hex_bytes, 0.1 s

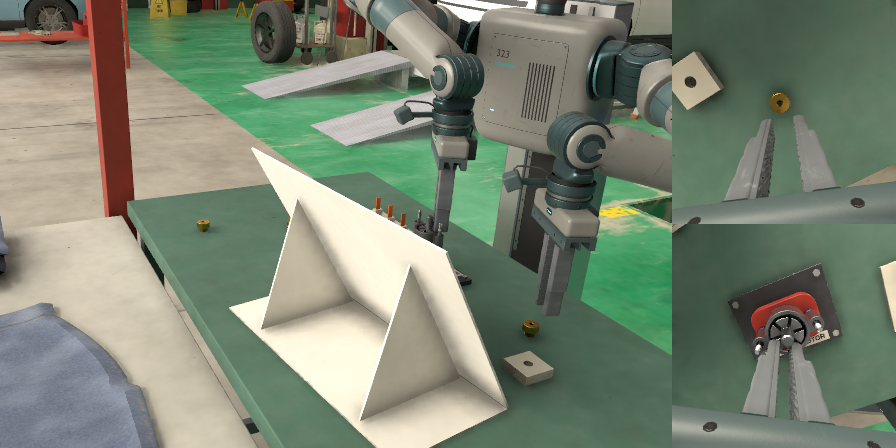R 208 462 1126, 0 100 0, 4 0 100, 11. L 352 507 932, 0 100 0, -9 0 100, 22. Camera 564, 2 39 92, 100 -5 0

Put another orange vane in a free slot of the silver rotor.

7FD81875B800800800EAE800800800800800800D35
